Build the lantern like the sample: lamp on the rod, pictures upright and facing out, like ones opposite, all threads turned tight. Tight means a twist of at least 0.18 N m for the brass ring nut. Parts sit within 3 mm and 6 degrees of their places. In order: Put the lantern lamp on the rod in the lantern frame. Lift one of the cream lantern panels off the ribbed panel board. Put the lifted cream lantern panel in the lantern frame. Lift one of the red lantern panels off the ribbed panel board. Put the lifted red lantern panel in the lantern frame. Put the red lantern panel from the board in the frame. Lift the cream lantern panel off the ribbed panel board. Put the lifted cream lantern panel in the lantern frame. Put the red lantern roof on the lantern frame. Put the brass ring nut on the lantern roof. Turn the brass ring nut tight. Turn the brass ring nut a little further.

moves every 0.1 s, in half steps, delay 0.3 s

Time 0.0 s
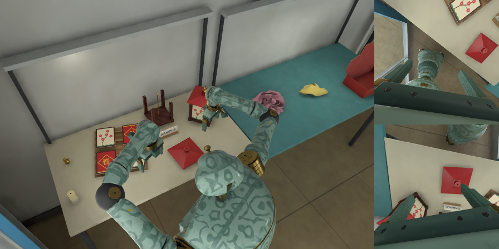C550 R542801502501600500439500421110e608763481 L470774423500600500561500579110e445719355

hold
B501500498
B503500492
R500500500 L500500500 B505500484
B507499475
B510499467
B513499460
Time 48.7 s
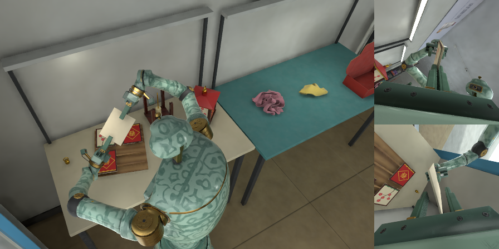C550 R432764476451567444497435424028e508773530 L418779462550433556498435424003e402776372

hold
L501498499500500500527
hold
hold
hold
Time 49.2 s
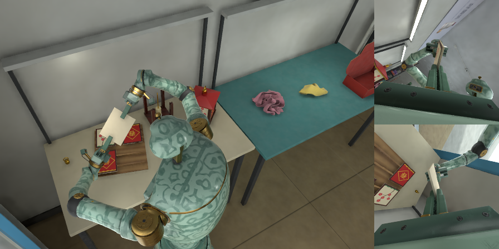C550 R432764476451567444497435424003e508774530 L418779462550433556498435424018e402776372

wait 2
L494508492
L486520483
L474534469
R500498497501498501500 L468544461e501526484
R503494497506492503500 L473540465
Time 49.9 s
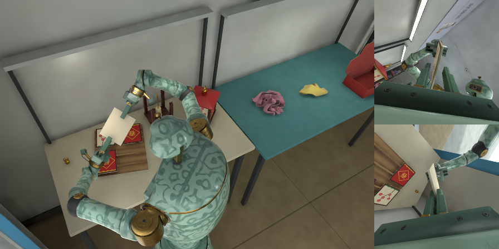C550 R432763476451567444497435424003e508773530 L418780461549433556498435424030e402777371

R510490496514484505500 L481526476
R518484493526470511500 L493512487
R525476491538456515500 L499504496
R527470493547446518500
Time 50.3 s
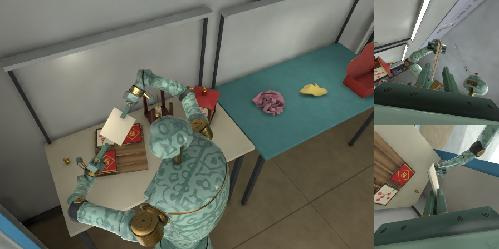C550 R433763476453568444501437422003e507772530 L411788455549433556498435424030e402782368

R528472497548442519500
R530478510550438518500e470460493
R529484525548436516500e490460499
R527492544548434514500e524438507
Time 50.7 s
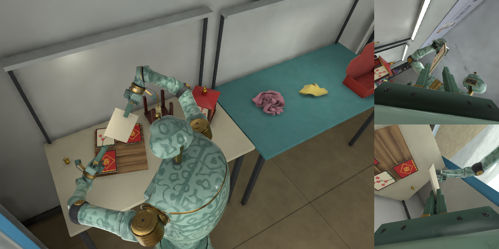C550 R437759475460577450530459414003e502766529 L411790454549433556498435424030e403783368

R525500561547436509500e564412515
R525506572541440507500e585404508
R522510580534444505500e586414500
R519518592533444504500e568442496
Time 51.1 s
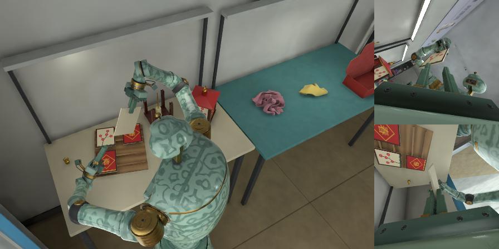C550 R443756481473590465576497435003e505751530 L411790454549433556498435424030e403783368

R518526604533442501500e544476498
R515532613530444498500e523504503
R514536617527448495500
R511542620524452495500
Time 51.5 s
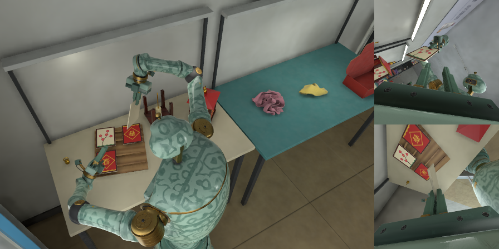C550 R448759499482596479596512473003e519739530 L411789454549433556498435424030e403783368

R508546617521456496500
R504550616518460493500
R503554615515464493500
R500554609513468493500
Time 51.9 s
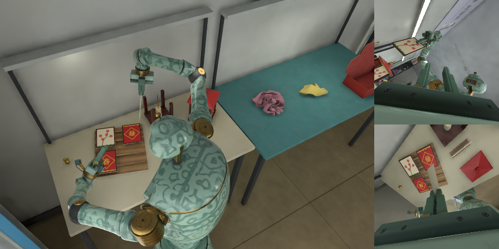C550 R451765521490599489599511508003e521742531 L411789454549433556498435424030e403783368

R500550603511472494500
R500540583510476496500
R499528558508484497500
R499518533506490497500
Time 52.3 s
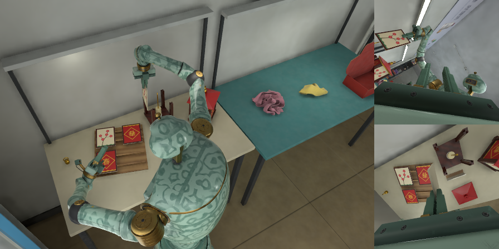C550 R452778548497600497593504537003e517750532 L411789454549433556498435424030e403783368

hold
hold
hold
hold
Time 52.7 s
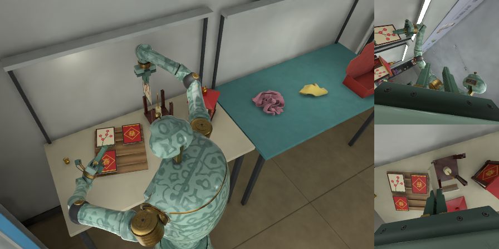C550 R452783559500600500588500547003e514752532 L411789454549433556498435424030e403783368

hold
hold
R500498497
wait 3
R500504497
R500510494
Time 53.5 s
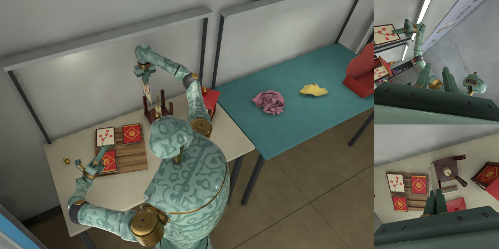C550 R452783558500600501588500547003e514752532 L411790454549433556498435424030e403783368

R503518491
R504522490499500499500
R503522491
R503520494
R501516496
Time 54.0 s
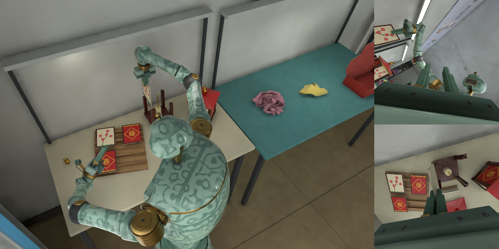C550 R452785558500600501588500547003e515753532 L411790454549433556498435424030e403783368

R501514499
R501512499
R500508500
R500504500
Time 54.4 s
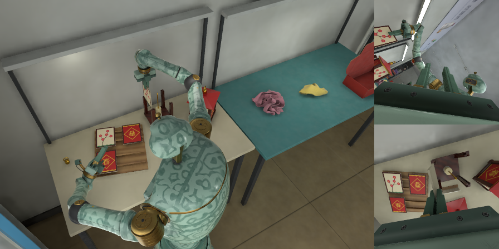C550 R452790556500600500588500547003e516755532 L411790454549433556498435424030e403783368

hold
hold
hold
R500508500
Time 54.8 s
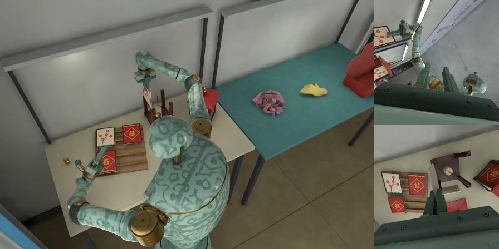C550 R452792556500600500588500547003e517756532 L411789454549433556498435424030e403783368

R500522500
R500546500499500501500
R500568500
R501584499
R501588499500500500500
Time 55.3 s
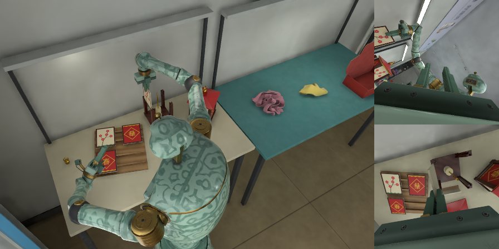C550 R452794556500600500588499547003e517757532 L411789454549433556498435424030e403783368

R501588499
R501582499
R501566499
R501546499
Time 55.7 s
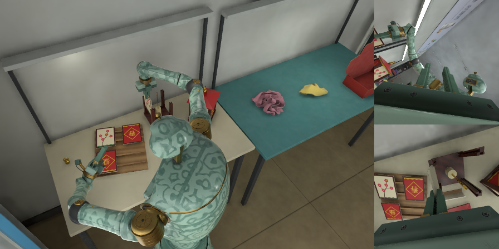C550 R452813556500600499588500547003e519765532 L411789454549433556498435424030e403783368

R501526499
R501512499
R501504499
hold
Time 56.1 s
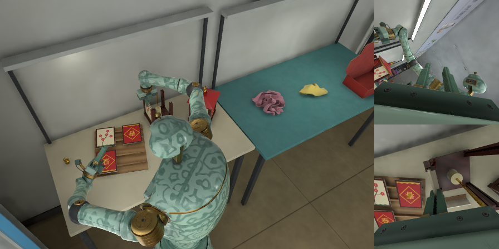C550 R452826556500600499588500547003e519769532 L411789454549433556498435424030e403783368

hold
R501500499500500500519
hold
hold
hold
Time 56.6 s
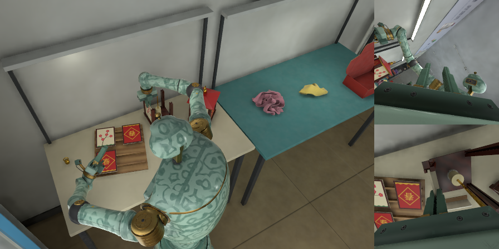C550 R452827556500600499588500547005e519769532 L411790454549433556498435424030e403783368

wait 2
R501492499 L499504499497494497534
R501484499 L496514499496486493500
R501466499 L491528497493476487500
R500450500 L490538499487466482500
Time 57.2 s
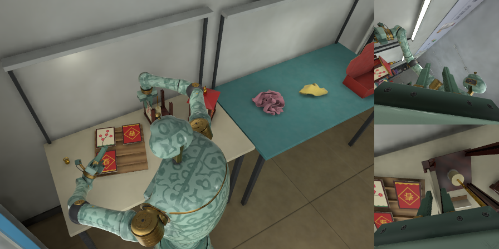C550 R452827556500600499588500547022e520769532 L411790454549433556498435424030e403783368

R500438500 L484546499481460479500
R500436497 L484552499476458479500
R501448499 L484558496470460479500
R501464499 L484560496466462481500e495506456
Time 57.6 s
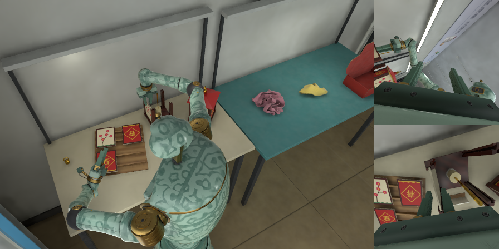C550 R452819556500600499588500547022e520767532 L409796454529434569506429430064e402784363

R501482499e496488501 L486562497462466482500
Re499488501 L487562496457470484500
R500498500 L489564494453476485500e494490466
L490566493450482485500e495490465
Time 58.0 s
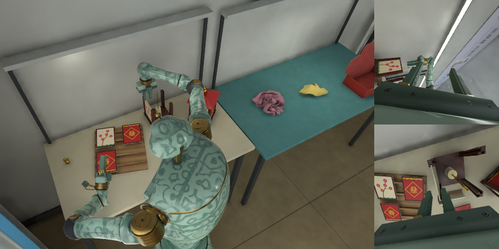C550 R452809556500600499588500547022e519763532 L405810453495453588512412454064e400786353

L493566493449490484500e494484469
L493566493449494484500e493476479
L496562493450500485500e491474486
L497556492455504486500e491470494
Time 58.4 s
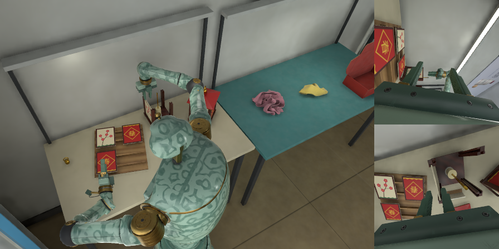C550 R452809556500600499588500547022e519762532 L403825452479489597505401490064e399784346

L500542492466504489500e493476501
L499524496479502493500e496484501
L501514499490502496500e499494501
hold
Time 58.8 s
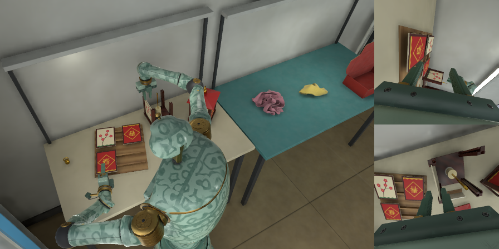C550 R452809556500600499588500547022e519762532 L402836451480519596497402519064e398780344

hold
hold
L499506504
L497516511
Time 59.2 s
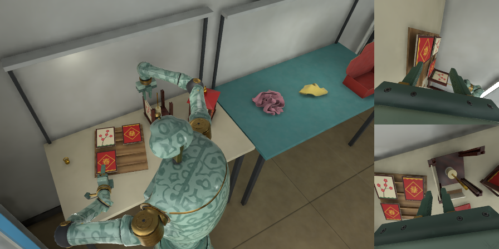C550 R452809556500600499588500547022e519762532 L402838450482526595495403525064e397778344

L495532520
L492544526
L490546530
L492538528
L492526526
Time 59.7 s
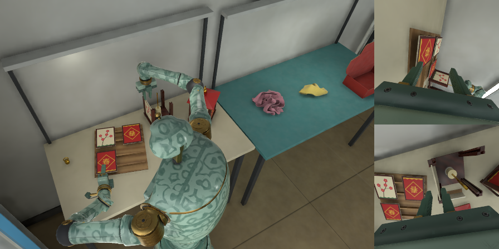C550 R452809556500600499588500547022e519762532 L401843454482526595495403525064e399783349

L495510523
L496502521
L495500520
L496500516
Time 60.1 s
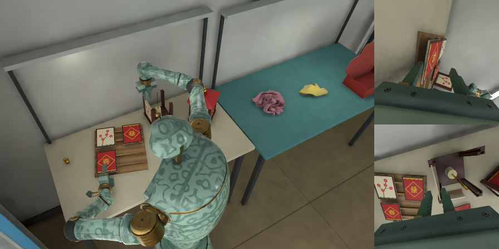C550 R452809556500600499588500547022e519762532 L399851460482526595495403525064e401788355

L499500510
hold
hold
hold
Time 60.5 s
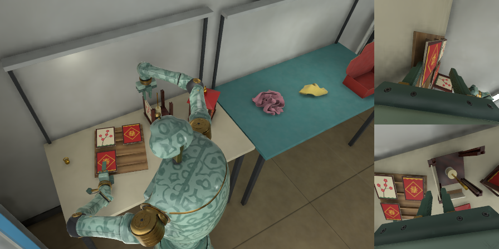C550 R452809556500600499588500547022e519762532 L398851463482526595495403525064e402788357

L500498500500500500460
L500498500500500500460
L501500499500500500460
L501500499500500500476
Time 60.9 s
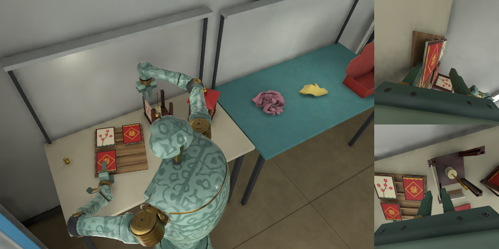C550 R452809556500600499588500547022e519762532 L398851464481526595495403525049e402789358

hold
hold
L500494500
L500486500
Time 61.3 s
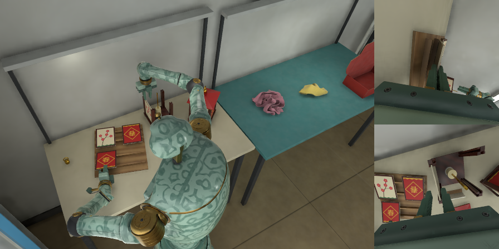C550 R452809556500600499588500547022e519762532 L399851464481526595495403525003e402789358

L500470503
L499450504
L497428506
L497408506e479428496
L499410507
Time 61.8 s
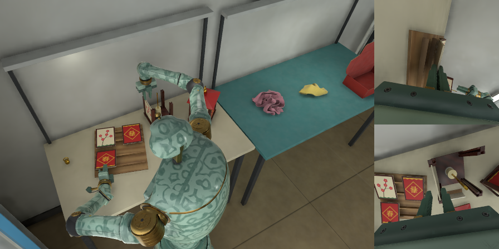C550 R452809556500600499588500547022e519762532 L398847464481526595495403525003e400784357

L500432506
L500458503
hold
L500494500
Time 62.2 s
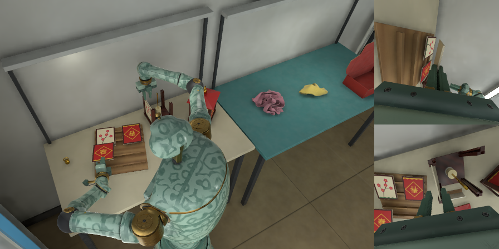C550 R452809556500600499588500547022e519762532 L398831465482526595495403526003e397773356

hold
hold
R493494487497494503518 L500494497504498504500
R483488469494488506500 L500490492513498510500
